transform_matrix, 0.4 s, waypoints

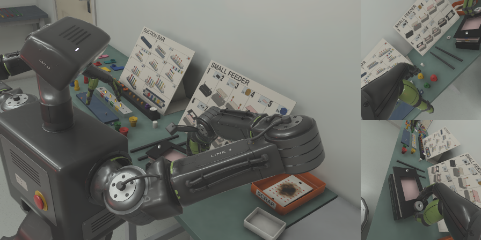R 396 -86 910, 0 0 -100, 63 77 0, 33, tips 15 22 124, 24 71 126, 6 71 125, -10 40 66, -22 39 59. L 380 329 966, 0 0 -100, -90 43 0, 96, tips 15 9 124, 21 -103 125, 4 -102 125, -12 -103 122, -28 -102 104. Base. Camera -315 -624 1563, 66 56 -50, 67 -74 5
right matrix: -0.774 0.633 0.001 0.396 0.633 0.774 -0.003 -0.086 -0.002 -0.002 -1.000 0.910; gripper: 0.033; thumb: 0.015 0.022 0.124; index: 0.024 0.071 0.126; middle: 0.006 0.071 0.125; ring: -0.010 0.040 0.066; little: -0.022 0.039 0.059
left matrix: -0.428 -0.904 0.000 0.380 -0.904 0.428 0.003 0.329 -0.003 0.002 -1.000 0.966; gripper: 0.096; thumb: 0.015 0.009 0.124; index: 0.021 -0.103 0.125; middle: 0.004 -0.102 0.125; ring: -0.012 -0.103 0.122; little: -0.028 -0.102 0.104
base: 0.000 0.000 0.000

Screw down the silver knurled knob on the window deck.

right matrix: -0.986 0.164 0.004 0.397 0.164 0.986 0.005 -0.086 -0.003 0.006 -1.000 0.910; thumb: 0.015 0.023 0.124; little: -0.022 0.040 0.059
left matrix: -0.428 -0.904 -0.001 0.380 -0.904 0.428 0.003 0.329 -0.002 0.002 -1.000 0.966; little: -0.028 -0.103 0.104
